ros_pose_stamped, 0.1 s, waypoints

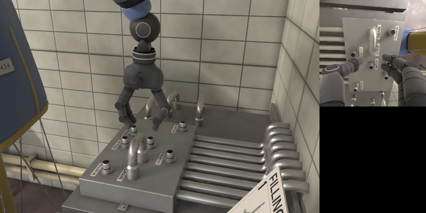R 589 -132 187, -5 1 -100, -98 21 5, 49, tips 0 -37 176, 15 35 178, -15 35 178. Camera 696 -840 550, -7 91 -40, 100 8 0
pose: {position: {x: 0.5886, y: -0.1321, z: 0.1866}, orientation: {x: 0.630, y: -0.777, z: -0.018, w: 0.017}}
gripper: {position: 0.0494}
thumb: {thumb_x: 0.0000, thumb_y: -0.0372, thumb_z: 0.1764}
index: {index_x: 0.0152, index_y: 0.0348, index_z: 0.1781}
middle: {middle_x: -0.0152, middle_y: 0.0347, middle_z: 0.1782}

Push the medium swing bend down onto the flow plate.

pose: {position: {x: 0.5968, y: -0.0525, z: 0.1998}, orientation: {x: 0.638, y: -0.770, z: -0.023, w: 0.019}}
gripper: {position: 0.0553}
thumb: {thumb_x: 0.0000, thumb_y: -0.0407, thumb_z: 0.1762}
index: {index_x: 0.0152, index_y: 0.0376, index_z: 0.1780}
middle: {middle_x: -0.0152, middle_y: 0.0375, middle_z: 0.1780}
